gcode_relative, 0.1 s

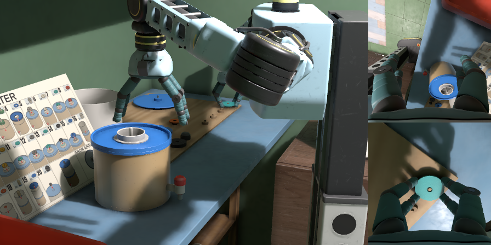R 175 -761 24, -1 0 -100, -97 -26 0, 41, tips 19 -28 131, 19 29 131, -19 28 131, -19 -28 131. L 330 283 297, 0 0 -100, 100 -5 0, 112, tips 18 66 131, 19 -66 131, -19 -66 131, -19 66 131. Base. Camera 182 1366 640, 7 -95 -31, -100 -8 1

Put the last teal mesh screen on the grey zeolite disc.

T1 G91 G1 X0.7 Y3.2 Z11.9 A0.0 B0.0 C0.0 S25.6
